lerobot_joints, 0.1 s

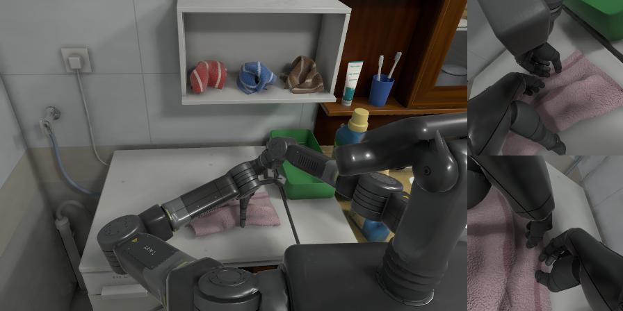R joints 80 -13 -79 25 96 -54 -40, 607 139 23, 0 0 -100, 36 93 0, 16, tips 15 32 124, 21 62 125, 4 62 125, -12 63 122, -28 65 109. L joints 63 41 -67 110 37 -86 68, 510 166 47, -2 0 -100, -99 -11 2, 96, tips 15 12 123, 21 -106 124, 4 -106 125, -12 -106 121, -28 -105 102. Torso joints 292. Base. Camera -252 249 786, 81 -7 -58, -6 -100 3
{"right_j1.pos": 79.5, "right_j2.pos": -12.5, "right_j3.pos": -79.2, "right_j4.pos": 25.1, "right_j5.pos": 95.5, "right_j6.pos": -53.5, "right_j7.pos": -40.0, "right_grip.pos": 16, "right_thumb_x.pos": 15.1, "right_thumb_y.pos": 31.6, "right_thumb_z.pos": 124.4, "right_index_x.pos": 20.7, "right_index_y.pos": 62.3, "right_index_z.pos": 125.4, "right_middle_x.pos": 3.8, "right_middle_y.pos": 62.1, "right_middle_z.pos": 124.9, "right_ring_x.pos": -12.2, "right_ring_y.pos": 63.3, "right_ring_z.pos": 121.6, "right_little_x.pos": -27.5, "right_little_y.pos": 65.1, "right_little_z.pos": 109.3, "left_j1.pos": 63.4, "left_j2.pos": 41.2, "left_j3.pos": -67.5, "left_j4.pos": 109.7, "left_j5.pos": 37.2, "left_j6.pos": -85.6, "left_j7.pos": 67.7, "left_grip.pos": 100, "left_thumb_x.pos": 15.1, "left_thumb_y.pos": 12.4, "left_thumb_z.pos": 122.9, "left_index_x.pos": 21.5, "left_index_y.pos": -105.8, "left_index_z.pos": 123.9, "left_middle_x.pos": 4.0, "left_middle_y.pos": -106.3, "left_middle_z.pos": 125.5, "left_ring_x.pos": -12.5, "left_ring_y.pos": -106.5, "left_ring_z.pos": 121.5, "left_little_x.pos": -28.4, "left_little_y.pos": -104.5, "left_little_z.pos": 102.2, "t1.pos": 291.8, "forward.pos": 0.0, "left.pos": 0.0, "turn_left.pos": 0.0}

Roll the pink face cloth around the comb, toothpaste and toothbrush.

{"right_j1.pos": 79.1, "right_j2.pos": -12.9, "right_j3.pos": -79.0, "right_j4.pos": 24.3, "right_j5.pos": 95.5, "right_j6.pos": -53.3, "right_j7.pos": -40.7, "right_grip.pos": 16, "right_thumb_x.pos": 15.0, "right_thumb_y.pos": 31.6, "right_thumb_z.pos": 125.0, "right_index_x.pos": 20.5, "right_index_y.pos": 62.7, "right_index_z.pos": 125.0, "right_middle_x.pos": 3.8, "right_middle_y.pos": 63.0, "right_middle_z.pos": 125.2, "right_ring_x.pos": -12.3, "right_ring_y.pos": 63.2, "right_ring_z.pos": 121.6, "right_little_x.pos": -27.5, "right_little_y.pos": 65.0, "right_little_z.pos": 109.3, "left_j1.pos": 61.4, "left_j2.pos": 40.8, "left_j3.pos": -68.3, "left_j4.pos": 108.8, "left_j5.pos": 34.9, "left_j6.pos": -83.8, "left_j7.pos": 68.3, "left_grip.pos": 100, "left_thumb_x.pos": 15.1, "left_thumb_y.pos": 12.5, "left_thumb_z.pos": 123.2, "left_index_x.pos": 21.4, "left_index_y.pos": -106.2, "left_index_z.pos": 124.8, "left_middle_x.pos": 4.0, "left_middle_y.pos": -106.5, "left_middle_z.pos": 125.5, "left_ring_x.pos": -12.4, "left_ring_y.pos": -106.6, "left_ring_z.pos": 121.4, "left_little_x.pos": -28.4, "left_little_y.pos": -104.7, "left_little_z.pos": 102.1, "t1.pos": 291.8, "forward.pos": 0.0, "left.pos": 0.0, "turn_left.pos": 0.0}
